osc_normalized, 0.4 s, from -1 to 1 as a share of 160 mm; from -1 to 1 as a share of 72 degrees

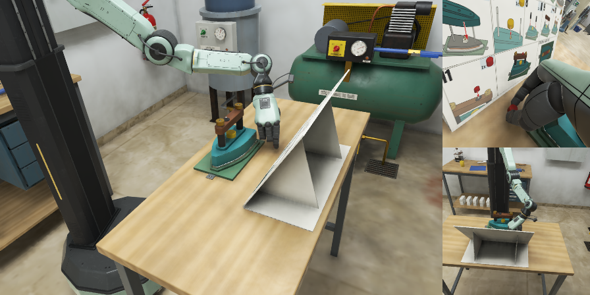R 766 -44 840, 14 1 -99, 7 -100 0, 3, tips 19 40 149, 21 72 151, 8 52 81, -13 49 72. Base. Camera 810 -1003 1433, -20 82 -54, 98 20 -7

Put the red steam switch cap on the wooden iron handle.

[-0.016, -0.029, 0.404, 0.000, -0.001, 0.036, 1.00, 0.000, 0.000, 0.000, 0.000, 0.000, 0.000, 0.000, 0.000, -0.019, 0.000, 0.007, -0.019, 0.000, 0.000, 0.000]
